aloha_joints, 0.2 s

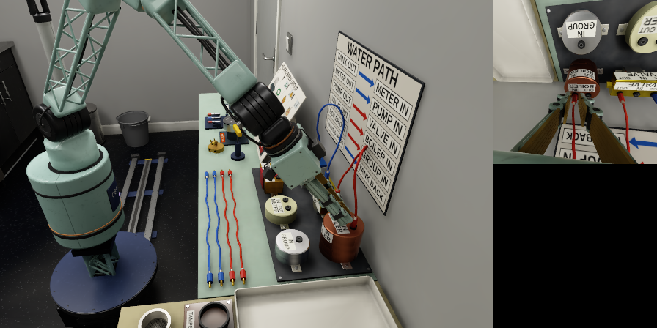R joints 41 37 92 47 23 -69, 859 -581 148, 61 -14 -78, 19 98 -2, 21. Torso joints 31. Camera 554 -1172 701, 10 83 -55, 99 -12 0
[0.708, 0.643, 1.600, 0.823, 0.408, -1.207, 0.12, 0.031]

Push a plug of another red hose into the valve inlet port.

[0.704, 0.612, 1.628, 0.702, 0.384, -1.162, 0.12, 0.031]
